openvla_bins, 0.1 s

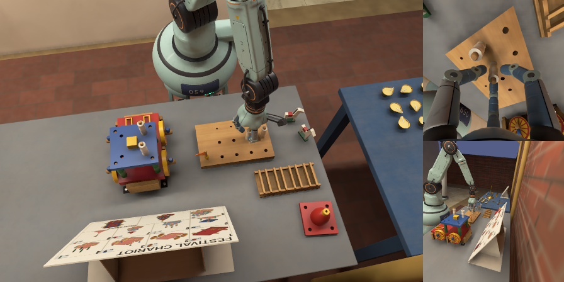R 125 -31 1026, 0 46 89, -78 56 -28, 30, tips 0 -23 146, 20 11 146, -20 12 147. Base. Camera 968, -1 -46 -89

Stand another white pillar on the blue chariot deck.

128 128 128 128 128 128 44 128 131 128 125 126 128 132 126 129 128 128 128
